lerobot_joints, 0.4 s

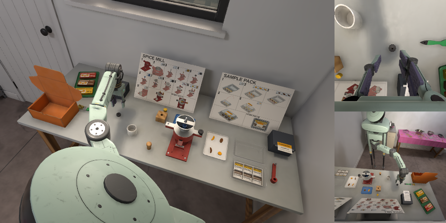R joints -55 101 90 44 -97 -98 10, 801 370 110, 0 0 -100, -1 100 0, 47. Torso joints 619. Base. Camera 60 -94 1004, 65 15 -74, 30 -95 7
{"j1.pos": -55.0, "j2.pos": 100.6, "j3.pos": 90.1, "j4.pos": 43.8, "j5.pos": -97.5, "j6.pos": -97.6, "j7.pos": 10.1, "grip.pos": 39, "t1.pos": 619.3, "forward.pos": 0.0, "left.pos": 0.0, "turn_left.pos": 0.0}

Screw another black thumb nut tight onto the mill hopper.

{"j1.pos": -56.5, "j2.pos": 98.9, "j3.pos": 92.5, "j4.pos": 45.4, "j5.pos": -97.9, "j6.pos": -94.4, "j7.pos": 6.1, "grip.pos": 39, "t1.pos": 620.4, "forward.pos": 0.0, "left.pos": 0.0, "turn_left.pos": 0.0}
